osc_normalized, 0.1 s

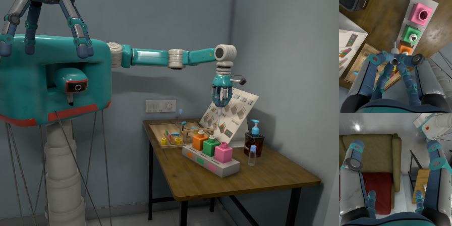R 513 -319 1215, 0 0 -100, 0 100 0, 126, tips 0 -73 123, 72 0 123, 0 72 123, -72 0 123. L 548 413 1003, 0 0 -100, 65 -76 0, 11, tips 0 12 123, 13 0 124, 0 -13 123, -11 0 123. Base. Camera 895 -562 1222, -51 82 -26, 84 53 3

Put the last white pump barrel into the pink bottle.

[0.000, 0.000, 0.000, 0.000, 0.000, 0.000, -1.00, 0.000, 0.000, 0.000, 0.000, 0.000, 0.000, 0.000, 0.000, 0.000, 0.000, 0.000, 0.000, 0.085, -0.118, 0.019, 0.000, 0.000, 0.000, 1.00, 0.000, 0.000, 0.000, 0.000, 0.000, 0.000, 0.000, 0.000, 0.000, 0.000, 0.000, 0.000, 0.000, 0.000, 0.000]
